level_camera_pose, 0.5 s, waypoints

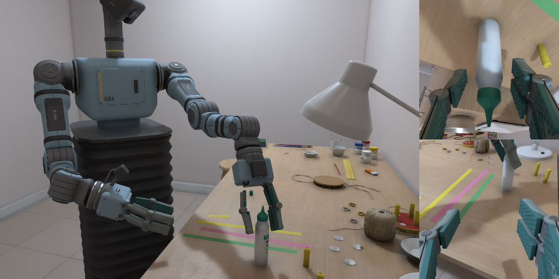R -104 330 681, 94 34 8, 8 0 -100, 70. L 117 334 648, 14 85 -51, 96 0 27, 53. Camera 1183, 0 21 98, 100 0 0
R474583420594534508508500400070 L529584412514585449596500527053

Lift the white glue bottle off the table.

R474583420594534508508499400070 L529583412514584448596500527026
